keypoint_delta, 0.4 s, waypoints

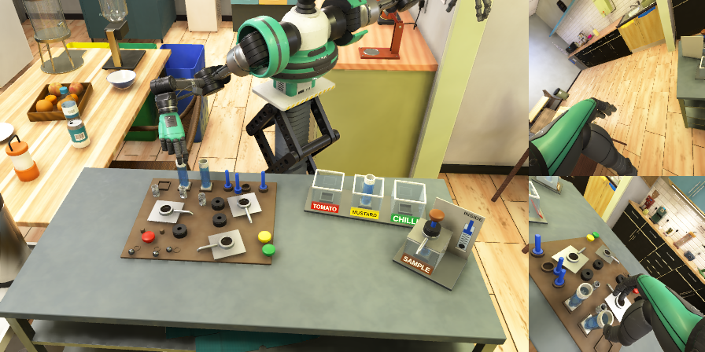R -277 830 1118, 0 100 -1, 28 0 -96, 53, tips 15 13 124, 24 81 125, 6 81 125, -10 41 65, -21 39 59. L 676 520 1493, 0 100 0, -65 0 76, 96, tips 15 12 123, 21 -106 124, 4 -106 125, -13 -107 122, -28 -104 102. Base. Camera 985, -1 64 77, 100 1 0

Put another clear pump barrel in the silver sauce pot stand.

R494509507499500501499500501t500500500i500500500m500500500r500500500l500500500 L500500499 B500500500
